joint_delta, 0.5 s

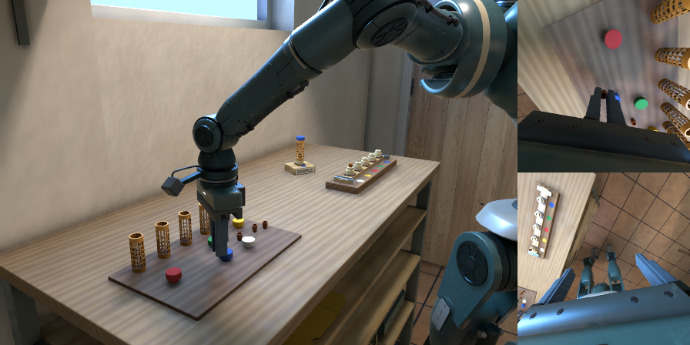R joints 115 35 -86 103 -65 103 -108, 399 -121 377, 0 0 -100, 0 -100 0, 110. L joints 74 137 -118 92 -76 51 -125, -31 656 53, 1 1 -100, 95 31 1, 11. Torso joints 478. Base. Camera -690 648 392, 95 -9 -29, -10 -100 0

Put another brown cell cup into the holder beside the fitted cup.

R500500500500500499500500 L436425599652408507711498 B500500500
